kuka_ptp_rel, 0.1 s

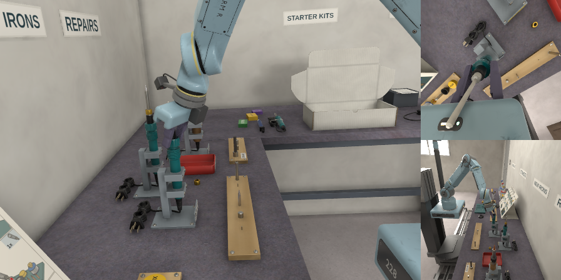R joints 12 36 -32 109 50 27 118, 527 -316 197, 37 -21 -91, -49 -87 0, 30. Torso joints 483. Base. Camera 411 347 404, 6 -95 -31, -100 -4 -7

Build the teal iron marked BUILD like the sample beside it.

PTP_REL {A1 -3.88, A2 1.57, A3 -4.39, A4 -0.06, A5 -0.70, A6 0.81, A7 7.07}
GRIP(27.2)
